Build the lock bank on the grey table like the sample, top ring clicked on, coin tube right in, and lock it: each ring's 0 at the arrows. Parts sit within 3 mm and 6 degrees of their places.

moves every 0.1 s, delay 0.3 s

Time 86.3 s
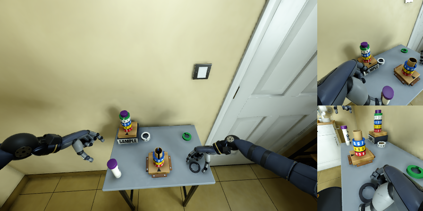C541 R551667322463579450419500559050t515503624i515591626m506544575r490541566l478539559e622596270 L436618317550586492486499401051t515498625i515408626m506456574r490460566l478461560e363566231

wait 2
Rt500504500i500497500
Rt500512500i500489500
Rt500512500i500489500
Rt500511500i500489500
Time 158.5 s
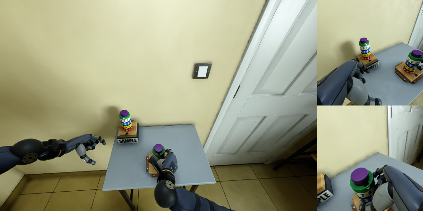C540 R503646324453567557578500563046t515505624i515588625m506543574r490540566l479539559e579634254 L436625317550587493486500401051t515498624i515408625m506456574r490459566l479461560e363555237

Rt500512500i500487500
Rt500511500i500488500
Rt500499500i500499500
Rt501504500i501495500m500500499r500500499l500500499
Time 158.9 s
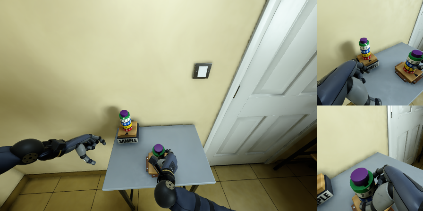C541 R503647324453567557578500563042t515507624i515585625m506543574r490540566l479539559e579634254 L436625317550587493486500401051t515498624i515408625m506456574r490459566l479461560e363555237

Rt501509499i501491499m500500497r500500497l500500498
Rt500511499i501489499l501500497
Rt500513499i501487499m500500497r500500497
R501499500500495501500m500500497r500500497l501501497
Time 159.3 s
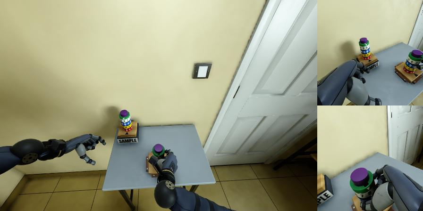C540 R503646324453567557578500563036t515511625i515580626m506543573r490540565l479539559e579634254 L436625317550587493486500401051t515498624i515408625m506456574r490459566l479461560e363555237

R502499501501488501500i501487498m500500497r500500497
R502499502501483501500m500500497r500500497l500500498
R502499502500481500500m500500497r500501497l500500498
R502500502500481500500
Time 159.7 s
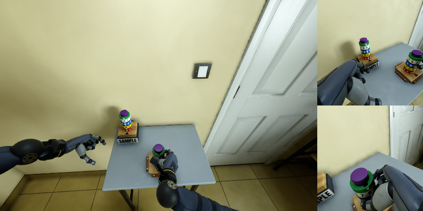C540 R504646324450567555574500567034t515512625i515579626m506543569r490540561l479539555e581634254 L436625317550587493486500401051t515498624i515408625m506456574r490459566l479461560e363555237

R502500503500481500500m500500497r500501498l500501498
R502499503500481500500
R502499503500482500500e528477515
R501500503500482500500m500501499r499501499l500501499
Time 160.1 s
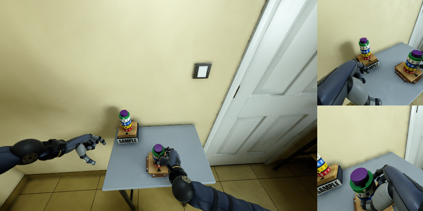C541 R504646325436567539552500585034t515512625i515579625m506543566r491541558l479540553e594627257 L436625317550587493486500401051t515498624i515408625m506456574r490459566l479461560e363555237

R501500503500481500500
R501500503500481500500
R501500503500481500500r500502499l500501500
R500500503500481500500
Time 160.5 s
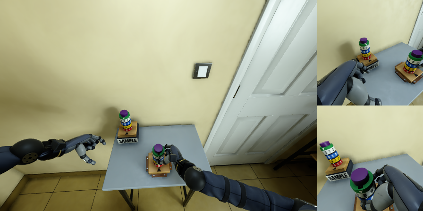C541 R504646325429567522530500596034t515512625i515579625m506544563r490541557l479541551e606618263 L436625317550587493486500401051t515498624i515408625m506456574r490459566l479461560e363555237

R500500503500482500500
R500499503500482500500e509468526
R499499503500481500500
R499500503500481500500
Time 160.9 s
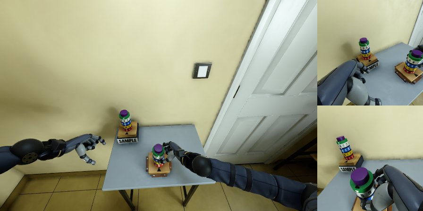C541 R504646326426567498497500600034t515512625i515579625m506544563r490543556l478542551e614607270 L436625317550587493486500401051t515498624i515408625m506456574r490459566l479461560e363555236

R499500503499481500500
R498499503499482500500
R498499503500484500500
R499500503500484500500
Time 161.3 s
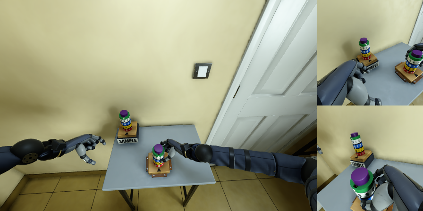C541 R504647327429567477469499595034t515513625i514579625m506544563r490543556l478542551e616592283 L436625317550587493486500401051t515498624i515408625m506456574r490459566l479461560e363555237

R499500503500483500500
R499500504500482499500e461462529
R498500503500481499500e468478519
R498500502500481499500
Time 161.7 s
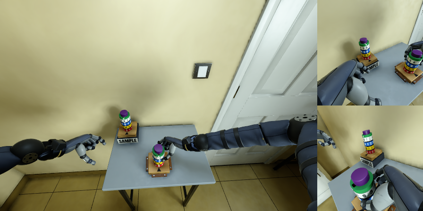C540 R503646328437566460446499584034t514512625i515579625m506544563r490543556l478542551e606569302 L436625317550587493486500401051t515498624i515408625m506456574r490459566l479461560e363555237

R498500501500481499500e474495512 Le501500500
R497500501500481500500e481504507
R497500501500482500500e481509507
R497500501500482500500e481509506
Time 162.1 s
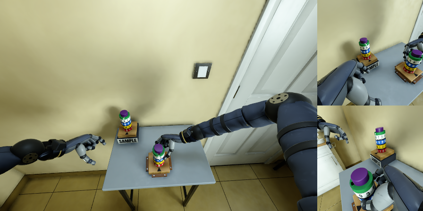C541 R503646328449567446427499568034t514512625i515579625m506544563r490543556l478542551e591557312 L436625317550587493486500401051t515498624i515408625m506456574r490459566l479461560e363555237

R497500501500482500500e482513505
R496500501500481500500e481515504
R496500501500481500500e481518503
R496500501500482500500e481519502
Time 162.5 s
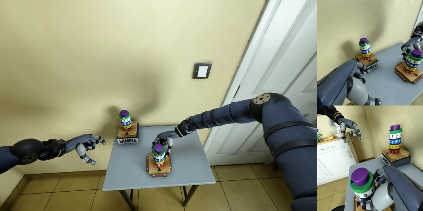C541 R503646329467567434410499545034t514512625i515579625m506544563r490543556l478542551e582560315 L436625317550587493486500401051t515498624i515408625m506456574r490459566l479461560e363555237

R496499501500482500500e478519502
R496499500500482500500e476519501
R496500500500482500500e473520500
R496500500500481500500e469519498
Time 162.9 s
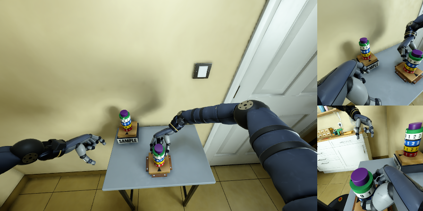C541 R502646329489567427401499514034t514512625i515579625m506544563r490543556l478542551e574567317 L436625317550587493486500401051t515498624i515408625m506456574r490459566l479461560e363555237

R497500499500481500500
R497499499500486500500
R499500500500498500500
R502500500500508500500
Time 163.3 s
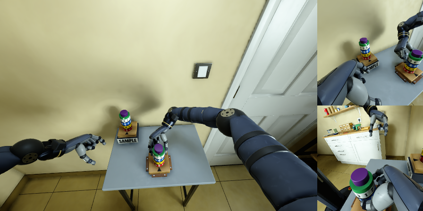C540 R501646329510567427401499485034t515512625i515579625m506544563r490543556l478542551e562576317 L436625317550587493486500401051t515498624i515408625m506456574r490459566l479461560e363555237

R504499501500512500500
R503499501500512500500
hold
R500500500500502500500
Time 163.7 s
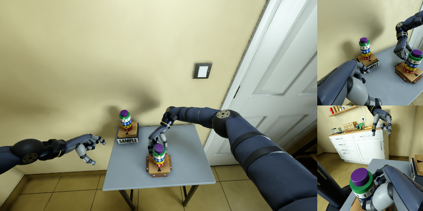C540 R501646329511567427401500485035t515512625i515578625m506544563r490543556l478542551e559577316 L436625317550587493486500401051t515498624i515408625m506456574r490459566l479461560e363555237

hold
hold
Rt501508499i501492499
Rt500502500i500498500
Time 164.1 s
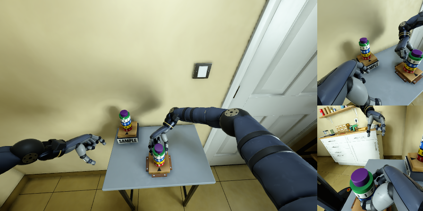C541 R501646329505567426400500494035t515512625i515578625m506544563r490543556l478542551e565576317 L436625317550587493486500401051t515498624i515408625m506456574r490459566l479461560e363555237

Rt500499500i500501500
Rt500498500i500502500
Rt500497500i500503500
Rt500495500i500506500m500500501r500499501l500500501
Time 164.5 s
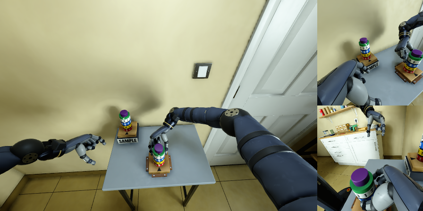C541 R501646329504567426400500494036t515511625i515579625m506544563r490543556l478542551e565576317 L436625317550587493486500401051t515498624i515408625m506456574r490459566l479461560e363555237

Rt500495500i500508500m500499505r500498504l501498503
Ri500505500m500500506r500499503l501497504
Rt501499500m500500506r500499506l500499504
Rm500500506l500500503
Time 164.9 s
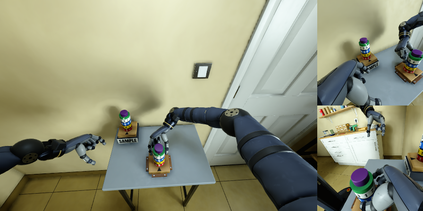C540 R501646329504567426400500494043t514507625i515585625m506544564r490543557l478542552e565576317 L436625317550587493486500401051t515498624i515408625m506456574r490459566l479461560e363555237

Rl500500503
Rm500500503r500500502
R501498500500502500500r500500502l500500502
R502492500500509500500
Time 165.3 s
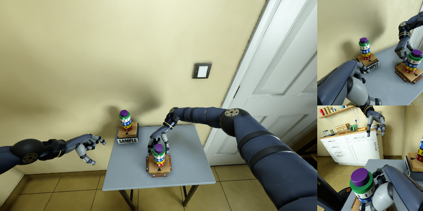C540 R501646329504567426400500494046t515505625i515588625m506544572r490541563l478540557e565576317 L436625317550587493486500401051t515498624i515408625m506456574r490459566l479461560e363555237

R503486500500514500500r500499501l501500501
R504484499500516500500r500499501
R504486499500515500500l501499501
R502492499500509501500
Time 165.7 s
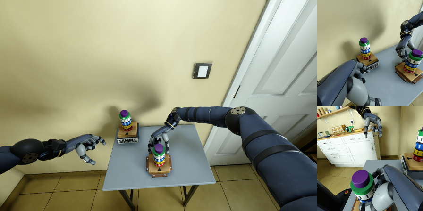C541 R502644329498567426400500503046t515505625i515588625m506544574r490541565l478540559e569574316 L436625317550586493486500401051t515498624i515408625m506456574r490459566l479461560e364555237

hold
hold
hold
R500500500t500505500i501494500
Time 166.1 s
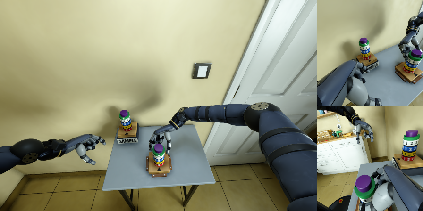C540 R502639329485567427402499520046t515505625i515588625m506544574r490540566l479539560e581568315 L436625317550587493486500401051t515498624i515408625m506456574r490459566l479461560e363555237

Rt500511500i501488500
Rt500511500i500488500
Rt500510500i500488500
Rt500501500i500497500l500500499
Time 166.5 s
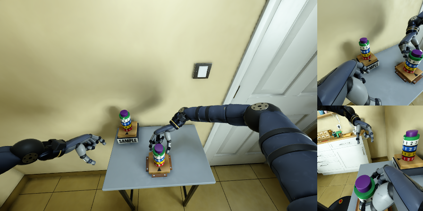C540 R502639329485567427402499520042t515507625i515584625m506544574r490540566l479539560e582568315 L436625317550587493486500401051t515498624i515408625m506456574r490459566l479461560e363555237

Rt500506499i501493499m500500498r500501498l500500498
Rt500511499i501490499m500500497r500500497l500500497
Ri501490499m500500497r500500497l501500497
R501500500500502499500t501513499i501488499m500500497r500500497
R502500500500509499500m500500497r500500497l501501498
R503500500500515500500m500500497r500500497l500500498
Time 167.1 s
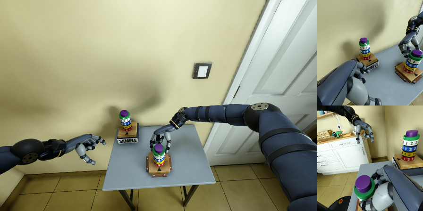C540 R502639329485567427402499520036t515511624i515579625m506544572r490540564l479539558e582568315 L436625317550587493486500401051t515498624i515408625m506456574r490459566l479461560e363555237

R504500499500517500500i501488498m500500497r500500497l500500498
R504500499500518500500m500500497l500500498
R503500499500518500500m500500497r500501497l500501498
R503500498500518500500
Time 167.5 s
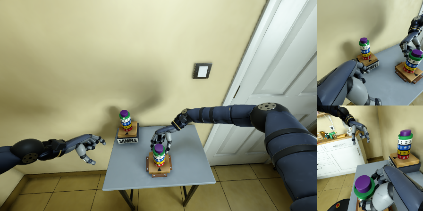C541 R502639329477567430405500532035t515511624i515579626m506544568r490540560l479540555e587567313 L436625317550586493486500401051t515498624i515408625m506456574r490459566l479461560e364555237

R503500498500517500500m500501498l500501499
R503500498500517500500m500501498r499501499l500501499
R503500497500518500500
R503500497500518500500
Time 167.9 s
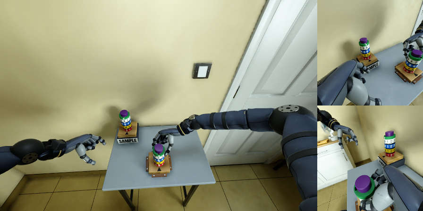C541 R503639329458567439417500556035t515511624i515579625m507544565r491541557l479540552e598565308 L436625317550587493486500401051t515498624i515408625m506456574r490459566l479461560e363555237

R502500497500517500500r500502499l500501499
R502500497500517500500
R502500497500517500500
R501500497500517500500
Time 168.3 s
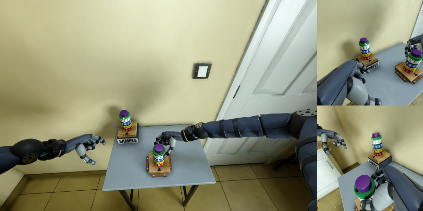C540 R504639328443567452436500576035t515511624i515579625m507545563r490542556l478541551e606565303 L436625317550587493486500401051t515498624i515408625m506456574r490459566l479461560e363555237

R501501497500517500500
R501501496500517500500
R501500496500518500500
R501500496500518500500
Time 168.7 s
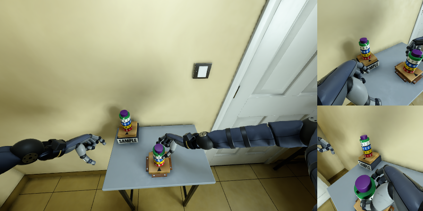C540 R504639328433567469458500591035t515511624i515579625m507545563r490543556l478542551e611567299 L436625317550587493486500401051t515498624i515408625m506456574r490459566l479461560e363555237

R501501496500517500500
R500501496500517500500e497515498
R499500496500517500500e493515501
R499500497500517500500e491518501
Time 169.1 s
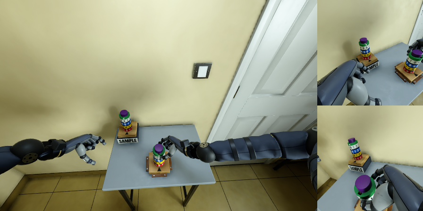C540 R504639327427567486481500598035t515512624i515579625m507545563r490543556l478542551e614574295 L436625317550587493486500401051t515498624i515408625m506456574r490459566l479461560e363555237

R499500497500517500500
R500500497500514500500
R500500499500503500500
R500500501500493500500e504491500
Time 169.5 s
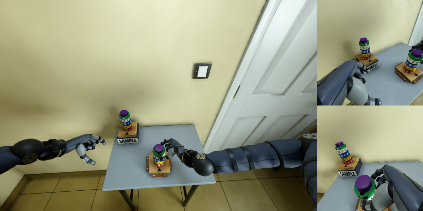C541 R504639326426567508510500599035t515512624i515579625m507545563r490543556l478542551e612581294 L436625317550587493486500401051t515498624i515408625m506456574r490459566l479461560e363555237

R500500502500489500500
R500500502500490500500
R500500501500494500500
hold
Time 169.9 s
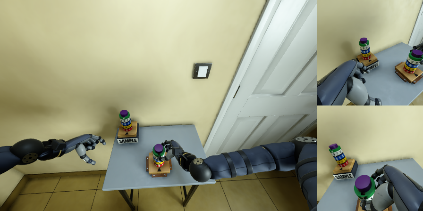C540 R504639326427567512517500599035t515512624i515579625m507545563r490543556l478542551e611583294 L436625317550587493486500401051t515498624i515408625m506456574r490459566l479461560e363555237

hold
R500500500500504500500
R500500499500508500500
hold
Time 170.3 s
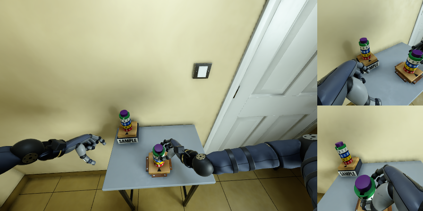C541 R504639326426567505507500600035t515512624i515579625m507545563r490543556l478542551e613580294 L436625317550587493486500401051t515498624i515408625m506456574r490459566l479461560e363555237

R500500499500502500500
hold
hold
Rt501509499i501491499
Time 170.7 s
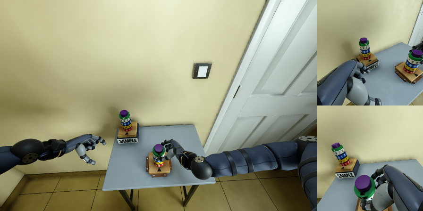C540 R504639326427567510514500599035t515512624i515579625m507545563r490543556l478542551e612582294 L436625317550587493486500401051t515498624i515408625m506456574r490459566l479461560e363555237

Rt500503500i500497500
Rt500499500i500501500
Rt500498500i500502500
Rt500497500i500503500
Rt500496500i500504500
Rt500492500i500510500m500499505r500498504l500498504
Rt500494500m500499506l500499503
Rm500500506r500498507l501498506
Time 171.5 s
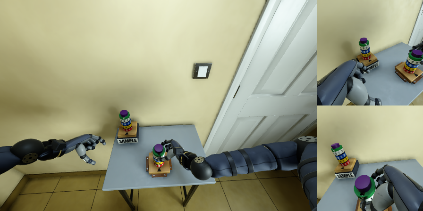C540 R504639326427567511515500599040t515509624i515582625m507545563r490543556l478542551e611583294 L436625317550587493486500401051t515498624i515408625m506456574r490459566l479461560e363555237

Rm500500506r500500504l501500503
Rm500500505r500500504l500500503
Rl500500502
R501500500m500500502r500500502
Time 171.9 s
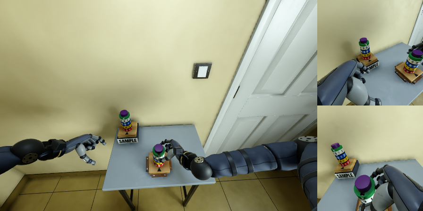C540 R504639326427567511515500599051t515502624i515591625m507544569r490541561l478540555e611583294 L436625317550587493486500401051t515498624i515408625m506456574r490459566l479461560e363555237

R504498499
R509496498r500499501l500500501e507493496
R516494498r500499501e514489491
R522492498500499500500l501499501e520486485
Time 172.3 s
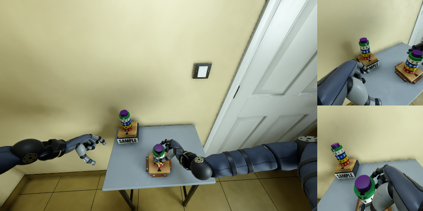C540 R504639326427567511515500599051t515502624i515591625m507544574r490541565l478540558e611583294 L436625317550587493486500401051t515498624i515408625m506456574r490459566l479461560e363555237

R529491498500496498500e524479480
R535491500500493495500
R540490501499491493500
R544490502499490492500
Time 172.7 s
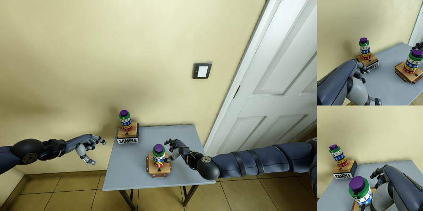C541 R510637325427567511515500599051t515502624i515591625m507544574r490540566l478540559e617578289 L436625317550587493486500401051t515498624i515408625m506456574r490459566l479461560e363555237

R546490502500490493500
R545490502500490493500
R538491501500491494500e513479472
R531493501500493495500e509485477 Le500502499
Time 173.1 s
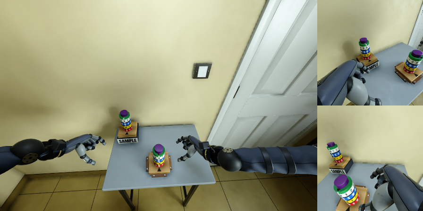C541 R529633325433574501502500600051t515502624i515591625m507544574r490540566l479539559e630565277 L436625317550587493486500401051t515498624i515408625m506456574r490459566l479461560e363555237

R528494501500493495500e506487481 Le500504498
R526494501501494495500e505490482 Le500503499
R525494502501494495500e504498481
R524495501500494495500e505506479
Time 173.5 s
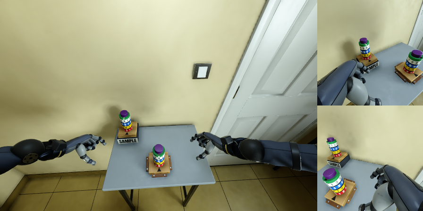C540 R546630326440580493489500599051t515502624i515591625m507544574r490540566l479539559e636556263 L436625317550587493486500401051t515498624i515408625m506456574r490459566l479461560e363556237

R524495500500494496500e505510478
R525494500501493496500 Le500498501
R523494499501494496500
R513496499501496498500
